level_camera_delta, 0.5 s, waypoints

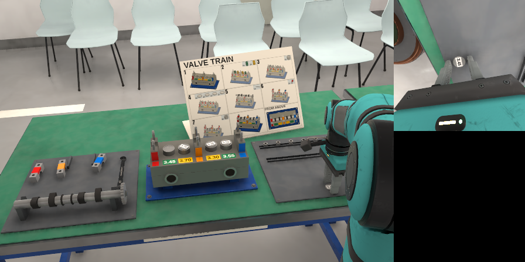R 352 700 802, 0 100 0, -11 0 99, 38. Camera 1500, -3 53 85, 100 5 0

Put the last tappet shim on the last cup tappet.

R500502499500501500462
